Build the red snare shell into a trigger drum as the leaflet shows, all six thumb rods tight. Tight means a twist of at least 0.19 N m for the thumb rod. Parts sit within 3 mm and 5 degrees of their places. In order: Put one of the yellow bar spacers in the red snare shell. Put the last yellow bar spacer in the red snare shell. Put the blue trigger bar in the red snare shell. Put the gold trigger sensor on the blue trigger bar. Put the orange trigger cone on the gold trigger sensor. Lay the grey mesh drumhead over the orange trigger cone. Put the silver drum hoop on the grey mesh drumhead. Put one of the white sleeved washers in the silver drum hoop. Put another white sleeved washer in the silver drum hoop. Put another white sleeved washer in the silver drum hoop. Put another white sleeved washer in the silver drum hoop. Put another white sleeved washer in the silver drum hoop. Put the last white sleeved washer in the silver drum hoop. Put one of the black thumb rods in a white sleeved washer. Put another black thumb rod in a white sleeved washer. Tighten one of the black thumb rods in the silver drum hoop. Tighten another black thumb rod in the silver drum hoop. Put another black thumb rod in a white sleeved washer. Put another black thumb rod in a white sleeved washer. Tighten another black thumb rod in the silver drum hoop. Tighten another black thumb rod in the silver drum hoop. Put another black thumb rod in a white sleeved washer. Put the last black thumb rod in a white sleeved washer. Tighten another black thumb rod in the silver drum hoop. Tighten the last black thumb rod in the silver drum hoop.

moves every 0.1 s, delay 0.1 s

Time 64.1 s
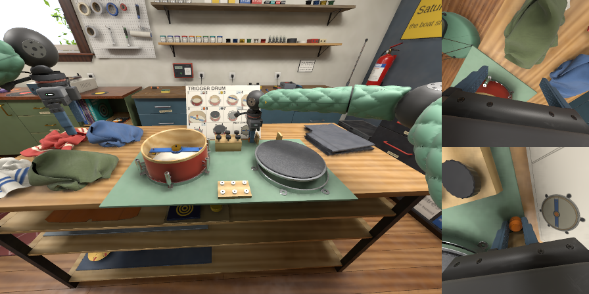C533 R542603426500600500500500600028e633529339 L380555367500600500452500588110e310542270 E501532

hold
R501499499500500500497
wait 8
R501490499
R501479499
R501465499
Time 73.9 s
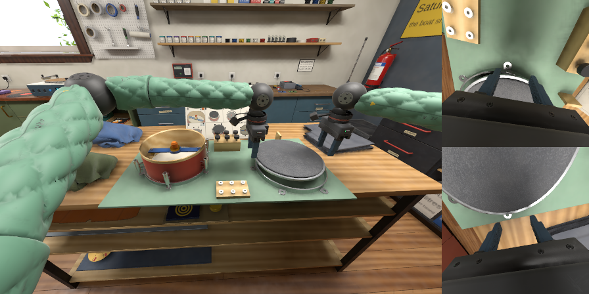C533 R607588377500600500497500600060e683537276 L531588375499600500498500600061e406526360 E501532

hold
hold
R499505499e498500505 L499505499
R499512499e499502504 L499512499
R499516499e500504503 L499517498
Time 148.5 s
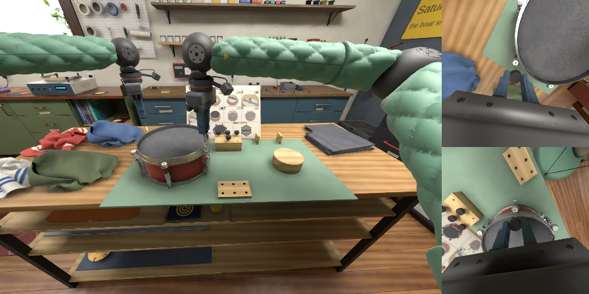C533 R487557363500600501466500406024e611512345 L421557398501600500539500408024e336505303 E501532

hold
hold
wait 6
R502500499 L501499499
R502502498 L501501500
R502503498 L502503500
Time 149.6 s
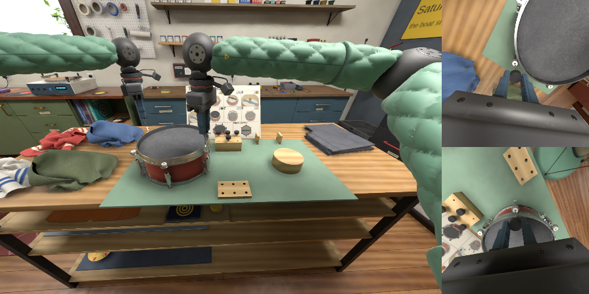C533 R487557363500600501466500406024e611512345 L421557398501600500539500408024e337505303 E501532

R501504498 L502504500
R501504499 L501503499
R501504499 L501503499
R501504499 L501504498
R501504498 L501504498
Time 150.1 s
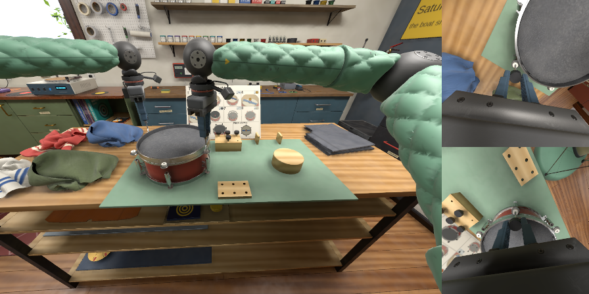C533 R487560362500600500466500406024e612514345 L422560398501600500539500408024e336506304 E501532

R501504498 L501504499
R501504499e499504502 L501504499e504500506
R501504499 L501504499
R501503499 L501503498
R501504499 L501503498
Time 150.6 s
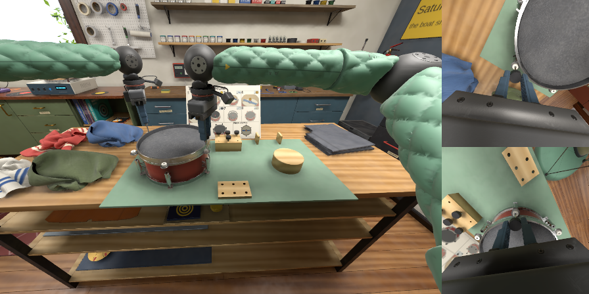C533 R487563362500600500466500406024e612515345 L422563398501600500539500408024e336506304 E501532

R501504499 L501503499
R501504499 L501504499
R501504499 L501504499
R501504498 L501503499
R501504498 L501503499
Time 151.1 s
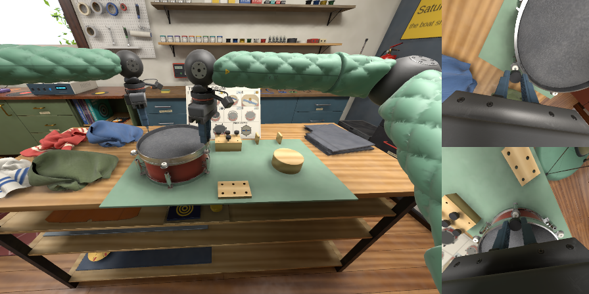C533 R487566362500600500466500406024e612516346 L422566398501600500539500408024e336508304 E501532

R501504499 L501503498
R501504500 L501503498
R501504499 L501503499
R501504499 L501504499
R501504499 L501504499
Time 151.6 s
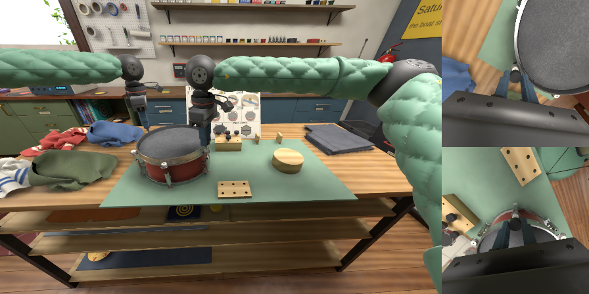C533 R487569362500600500466500406024e612518347 L422569398501600500539500408024e336509304 E501532

R501504499 L501504499
R501503499 L501503498
hold
hold
R501499499 L501498499
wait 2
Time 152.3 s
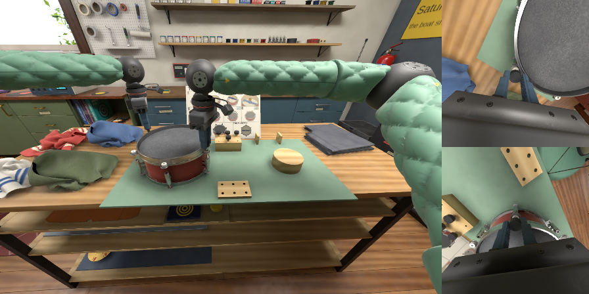C533 R487571363500600501466500406024e612519347 L422570398501600500539500408024e335509305 E501532

hold
hold
hold
R501499498 L501499498
L501500498
L501501498
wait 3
L501501499
hold
L502501498
L501500497
hold
L500501498
hold
L500501497
L500500498
L499501499
L500501500
hold
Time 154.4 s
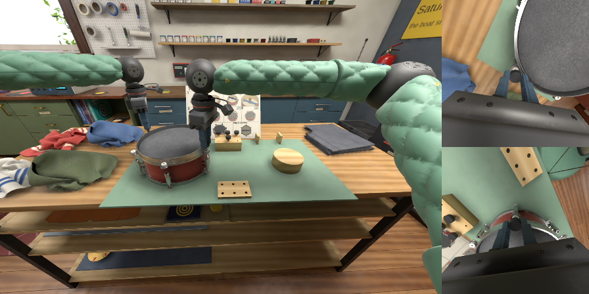C533 R487571362500600501466501406024e612519347 L422570398501600500539500408024e335510304 E501532

L501501500
hold
L502501500
hold
L503501500
L503501499
L503501498
L503500497
L502500497
L501501497
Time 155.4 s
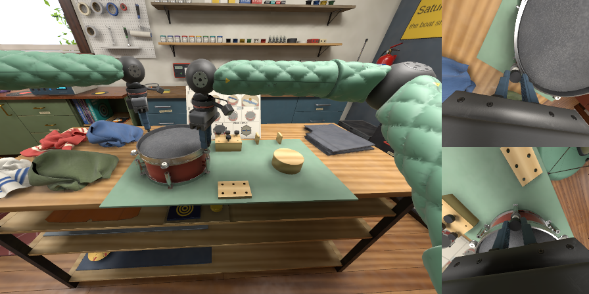C533 R487571362500600501466501406024e612519347 L422570398500600500539500408024e336510305 E501532

L500501498
L499500498
L499500499
L499501500
L500501500
hold
L499501499
L498501499
hold
L497501498
R501499499500500500500 L501498499500500500500
hold
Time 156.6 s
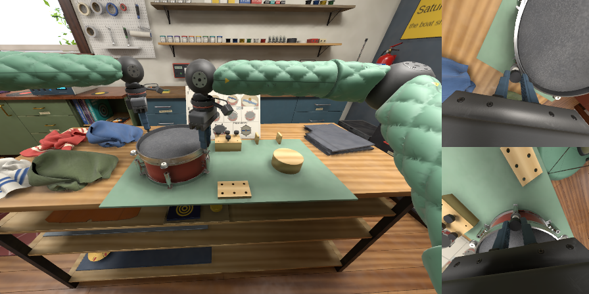C533 R487571362500600501466501406024e612519347 L421570398501600500539500408024e335510305 E501532

hold
hold
hold
R500499499500523500500 L500498499500523500500
R500499499500545500500e497488497 L500498499500545500500e501509508
R500499499500556500500 L500499499500555500500
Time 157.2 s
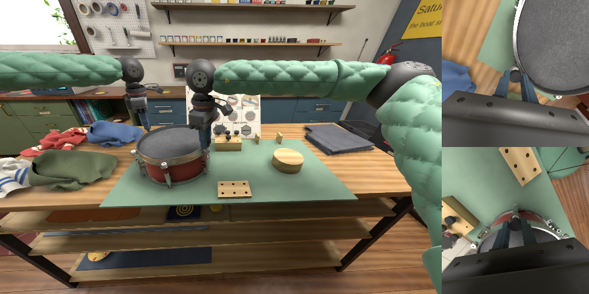C533 R487571362500600501455501411024e612518347 L422570398501600500528500404024e335511305 E501532

R501499499501557500500e496483495 L501499499500557500500e502510509
R501499499501557500500 L501499499500557500500
R501499499500556500500e495482495 L501499499500556500500e502510508
R501499499500557500500 L501499498500557500500
R501499499500558500500e493480494 L500499498501557500500e502510507
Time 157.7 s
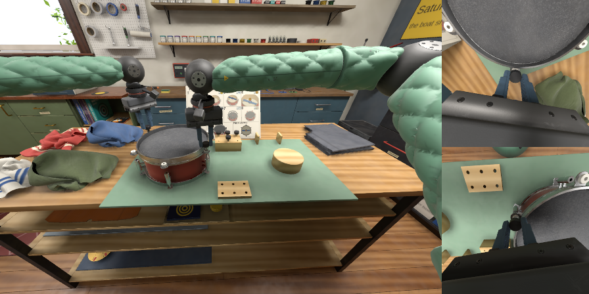C533 R487571362501600500401501490024e611508343 L422570398501600499434500425024e334516307 E501532

R501499499500557499500 L501499499500557500500
R501499499500557499500e492480493 L500499499500557500500e502509507
R501499499500557499500 L501499499500556500500
R501499499500556499500e491479492 L500499499500556500500e502508507
R501499499500555499500 L500499499500556500500
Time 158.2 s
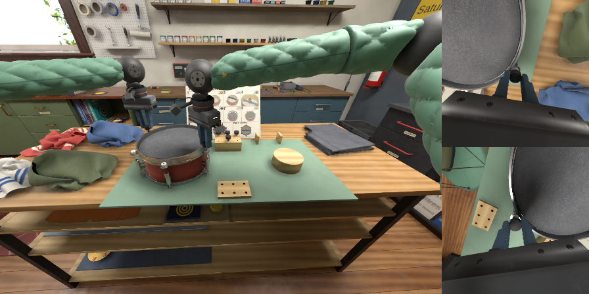C533 R487571362501600499441501581024e609496338 L421570398500600499402500519024e333520308 E501532

R501499499500557499500e489476490 L500499499500557500500e502508506
R501499499500557499500 L500499499500556500500
R501499499500557500500e488476488 L500499499500556500500e501508506
R501499499500557500500 L500499499500557500500
R501499499500556499500e484474487 L500499499500557500500e501507505
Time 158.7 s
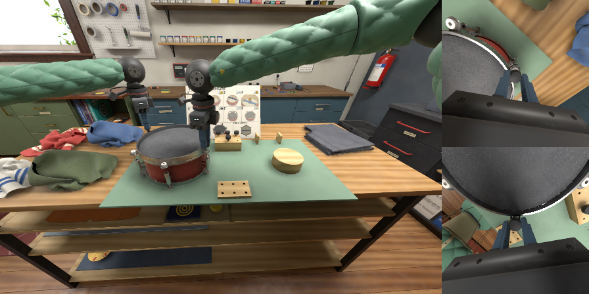C533 R487571363500600499538501593024e604482331 L421570398499600500464500593024e332524309 E501532

R501499498500556499500 L500499499500556500500
R501499498500557499500 L500499499500557500500e501506504
R501499498500557499500e477473482 L500499499500557500500
R501499498501557499500 L501499499501557500500
R500499498501557499500 L500499499501557500500e501509505
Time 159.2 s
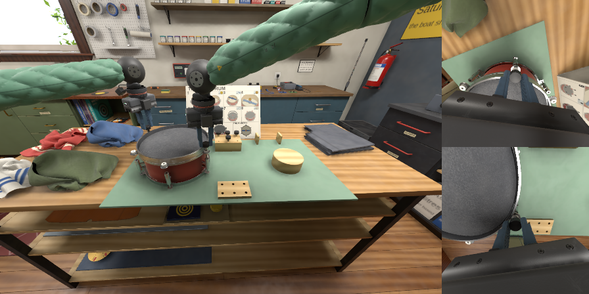C533 R487571363499600499599501517024e596467321 L421570398499600500560500580024e332527310 E501532

R500499499500556500500 L501499499500556500500
R500499499500556500500e466473479 L501499499500556500500e502507505
R500499499500557500500 L501499499500557500500
R500499499500557499500 L501499499500557500500e502506505
R500499499500553500510 L501499499500552500510
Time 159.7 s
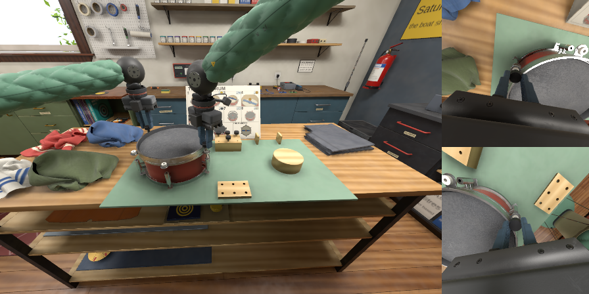C533 R487571363499600500565501424024e581450307 L422570398500600501599500490024e331531311 E501532

R500499499501534500500 L501499499500534500500
R500499499501507500500e500506509 L501499499500508500500
R501499499500479500500e525522529 L502499499500480500500
R503499499500459500500 L503498499500459500500
R503499499500448500500 L503498499500448500500e502495501
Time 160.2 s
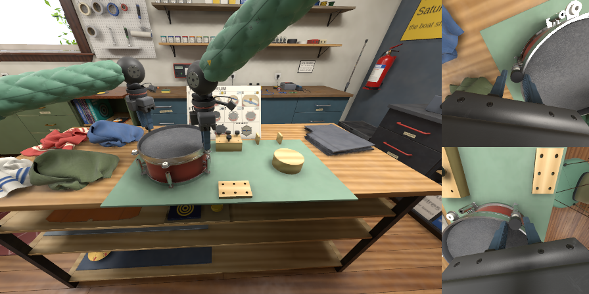C533 R487571363499600500532501405034e578447303 L422570399501600501589500454034e333532312 E501532

R500498498500444500500 L501498498500444500500
R499498498500444500500 L499497498500444500500e502495501
R500499499500444500500 L499498499500443500500
R501499499500442501500 L500498499500441500500e504494503
R501499499500442501500 L502499499500442500500
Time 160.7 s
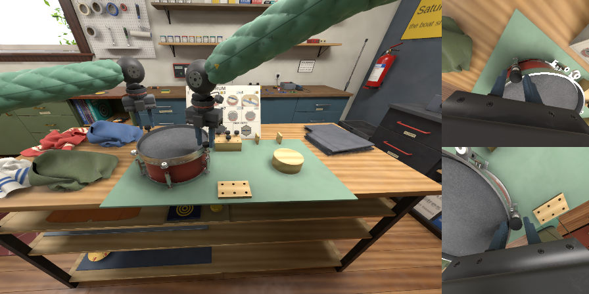C533 R487571363500600500597500474034e594463318 L422570398500600501588500548034e332529310 E501532

R502499499500443500500e515536527 L502498499500443501500e504494503
R501499498500442500500 L501498498500442500500
R500499498500443500500e510533523 L500498498500442500500e504494503
R501499499500443500500 L500498499500442500500
R501499499500443500500e507532520 L501498499500444500500e505493504
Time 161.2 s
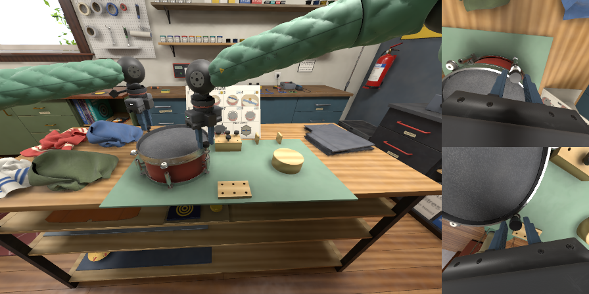C533 R487571362500600499571501571034e604480329 L422570398499600500502500600034e332526309 E501532

R501499499499444500500 L501498499500444500500
R501499499499442500500e505531518 L501498499500442500500e504493503
R501499499500443501500 L501499499500443500500
R501499499500444501500e503528515 L501498498500444500500e504494503
R501499498500442500500 L501498498500442500500
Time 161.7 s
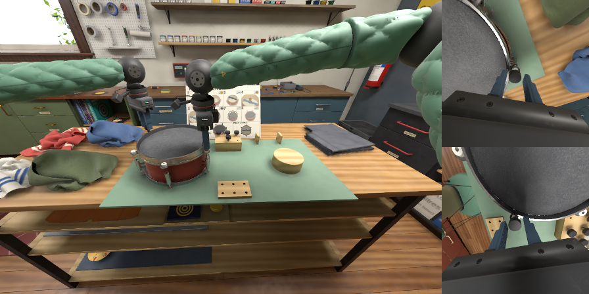C533 R487571363501600499476501597034e609494337 L422570398499600500416500554034e333522308 E501532

R500498499500442500500e501527514 L501498499500442500500e505493503
R501499499500443500500 L501499499500443500500
R501499499500442500500e501526512 L502497499500442500500e505492503
R501499499500442500500 L502498499500442500500
R501499499500443500500e499525511 L501497499500442500500e505491502
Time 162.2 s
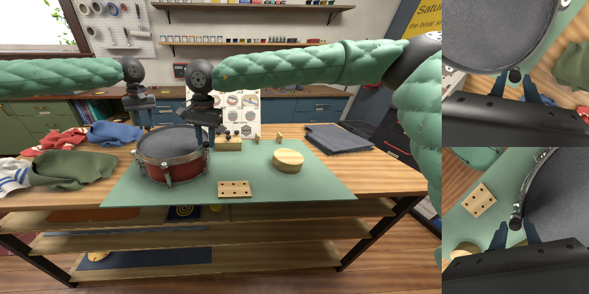C533 R487571362501600500404501529034e611507342 L422570398500600499411500455034e334518307 E501532

R501499499500443500500 L501499499500443500500
R500499499500442500500e499524509 L501498499500442500500e504492502
R501499499500442500500 L501499499500442500500
R501499499500442500500e498522508 L501498499500442500500e505491502
R501499498500445500466 L501498499500445500466
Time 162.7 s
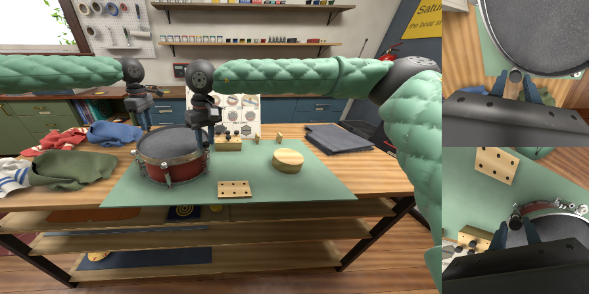C533 R487571363500600501427501432034e612518347 L422570398501600500495500400034e334513306 E501532

R500498498500461500500 L501497498500461500500
R501499499500481500500 L501498498500481500500e504497504
L501498499
hold
hold
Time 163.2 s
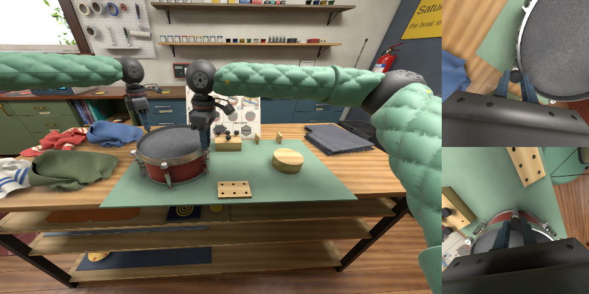C533 R487571362500600501475501403024e612524348 L422570398501600500549499413024e335510305 E501532

hold
hold
R501499499500523500500e497494499 L501498499500523500500
R501499499500546500500 L501498499501546500500
R501499499500557500500e496484496 L501498499501557500500e500512508
R501499499500557500500 L501498499500557500500
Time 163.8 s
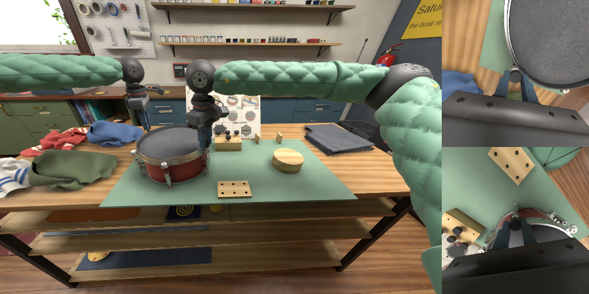C533 R487571362500600501438501422024e612520347 L422570398501600500509500400024e335512305 E501532

R501499499500558500500e495482496 L501498499500558500500e502510508
R501499499500559500500 L501498499500559500500
R501499499500558499500e494482495 L501498499500558500500e502509508
R501499499500557499500 L501498499500557500500
R501499499500557499500e494481494 L501498499500557500500e501508507
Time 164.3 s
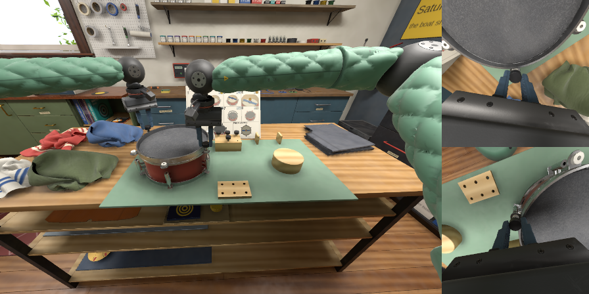C533 R487571362501600500401501514024e611509344 L422570398500600499419500442024e334517307 E501532

R501499499500558499500 L501498499500558500500
R501499499500558499500e493479493 L501498499500558500500e501509507
R501499499500557499500 L501498499500558500500
R501499499500557499500e491479492 L501498499500557500500e501508506
R501499499500559499500 L500498499500559500500
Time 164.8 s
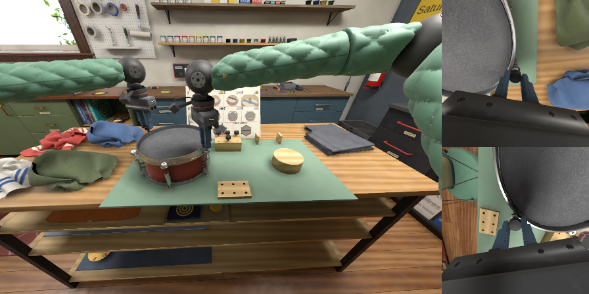C533 R487571363501600499462501592024e609498339 L422570398499600499409500541024e333521309 E501532

R501499499500558500500e489477490 L500498499500558500500e501508505
R501499499500558500500 L500498499500558500500
R501499499500557499500 L500498499500557500500e502507506
R501499499500558499500 L500498499500558500500
R500499499500558499500e483473486 L500498499500558500500e501508505
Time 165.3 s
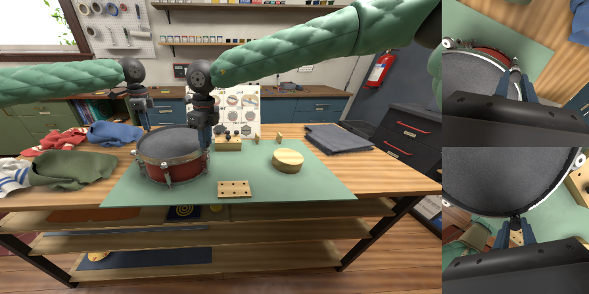C533 R487571363500600498560501580024e605484332 L421570398499600500489500599024e332525309 E501532

R500499499501558499500 L500498499500558500500
R500499499501558499500 L500498499500558500500e501508505
R501499499501557500500 L501498499500558500500
R501499499500557500500e476471482 L501498499500558500500e502506505
R501499499500558500500 L501498499500558500500
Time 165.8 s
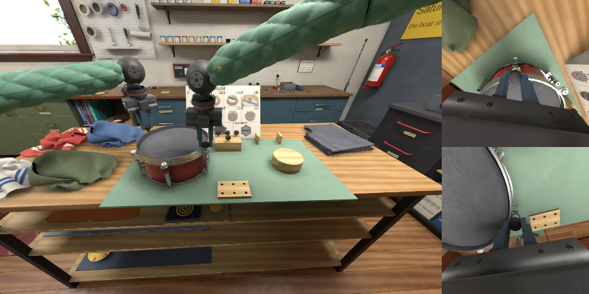C533 R487571363499600499599501489024e598469322 L422570398500600501580500560024e332529310 E501532

R500499499500559499500 L501498499500558500500e502506505
R500499499500558499500 L501498499500558500500
R500499499501557499500 L501498499500558500500e501507504
R501499499501554500510 L501498499500555499510
R501499499501534500500 L501498499500534499500
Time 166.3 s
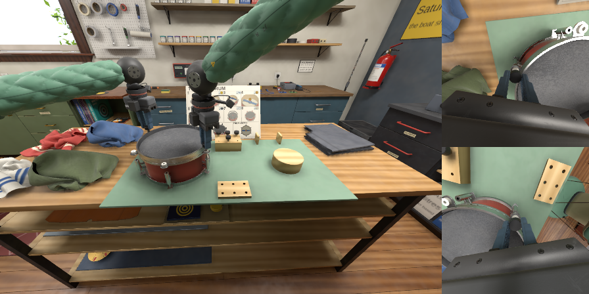C533 R487571363499600500540501408024e583452308 L422570398500600500592500461024e331532311 E501532

R501499499500507500500e500507510 L501499499500508500500
R501499499500481500500e522524528 L502499499500481500500e502497502
R502499500500461500500 L503498500500461500500
R502498499500450500500 L502498499500450501500e502497502
R500498498501444500500 L500498498500445501500e502495501
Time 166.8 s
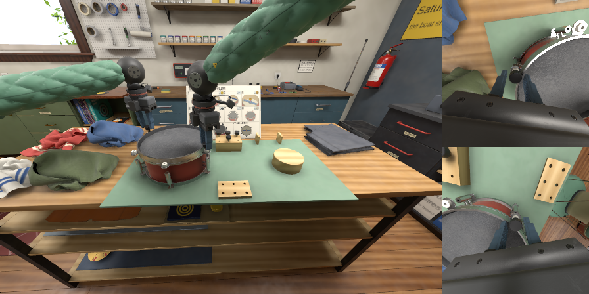C533 R487571363499600500555500417034e586454311 L422570399501600500597499477034e332532311 E501532

R500498498500443500500 L500498498500443500500
R501499498500444500500 L500498498500443500500e503497503
R501499499500444501500 L501498499500443500500
R501499499500443501500e515536526 L501498499500443500500e504494503
R501499499500443500500 L501498499500443500500
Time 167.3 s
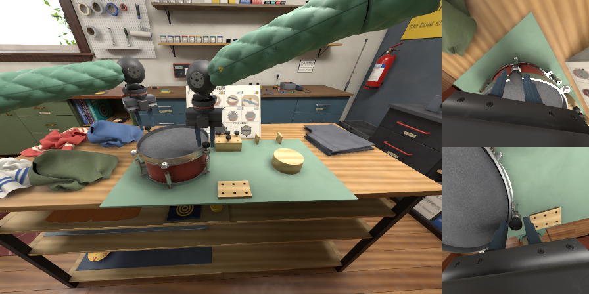C533 R487571362499600499600501504034e600471324 L422570398500600501570500572034e332529310 E501532

R501499498500442500500 L501498499500442501500e504493503
R501499499500443500500 L501499498500443501500
R501499499500443500500e507532520 L501498499500443500500e504494503
R501499499500443500500 L500499499500443500500
R501499499500443500500e504530517 L500498499500442500500e504494503
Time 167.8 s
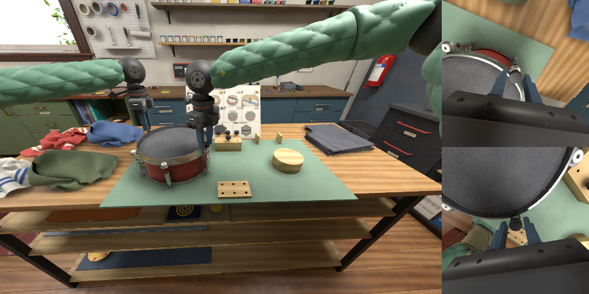C533 R487571362500600499547500588034e606487333 L421570398499600500473500596034e332525309 E501532

R501499499499444500500 L501498498500443500500
R501499498499442500500e503528515 L502497498500442500500e504493503
R501499499500442501500 L502498499500442500500
R501499499500444501500e502526513 L501498499500444500500e504493503
R501499499500443500500 L501499499500444500500
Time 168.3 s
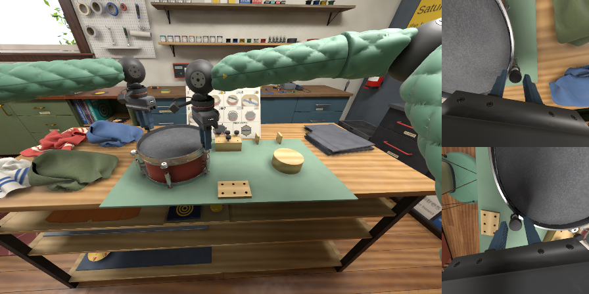C533 R487571362501600500448501586034e610500340 L422570398500600499403500526034e333521308 E501532

R501499499500443500500e499525512 L501498499500443500500e504493502
R501499499500443500500 L501498499500443500500
R501498499500443500500e499525510 L501498499500443500500e505492502
R501499499500443500500 L501498499500443500500
R501499499500443500500e499524509 L501497499500442500500e504492502
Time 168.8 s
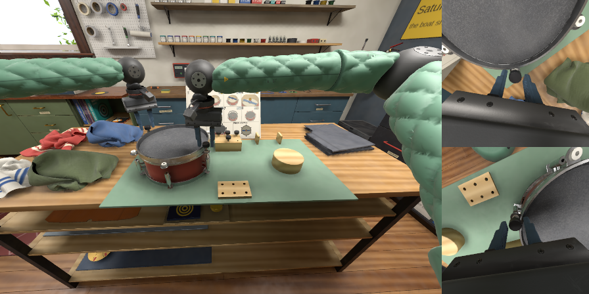C533 R487571362501600501400501499034e611512344 L422570398500600499428500431034e334517307 E501532

R501499499500443500500 L501498499500443500500
R500499499500443500500e498521508 L501498498500444500500e505491503
R500499499500442500500 L501499498500442500500
R501499499500443500466 L501498499500443500466e506490502
R501499498500459500500 L501499499500458500500
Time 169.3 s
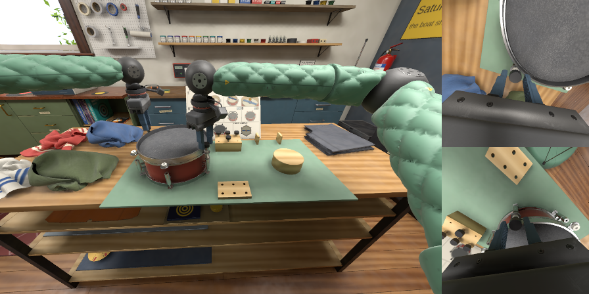C533 R487571363500600501449501414034e612522348 L422570398501600500523500403034e334513305 E501532

R501499498500480500500 L501498499500480500500
L501498499500495500500
R501498499500499500500
hold
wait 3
R501498499500523500500e498493499 L501498499500523500500
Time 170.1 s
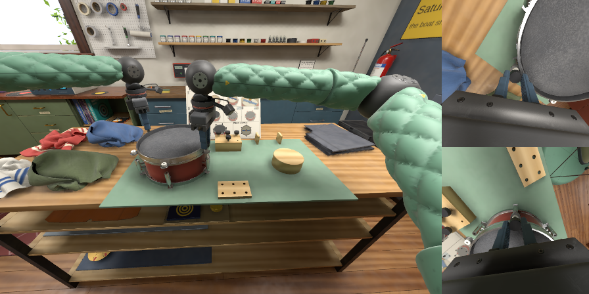C533 R487571362500600501476501403024e612526349 L422570398501600500549500413025e335510305 E501532

R501498499500546500500 L501498499500546500500
R501498499501557500500e498484496 L501498499500556500500e501511509
R501498499501558500500 L501498499500558500500
R501498499500558500500e496483496 L501498499500558500500e501510508
R501498499500558499500 L501498499500558500500
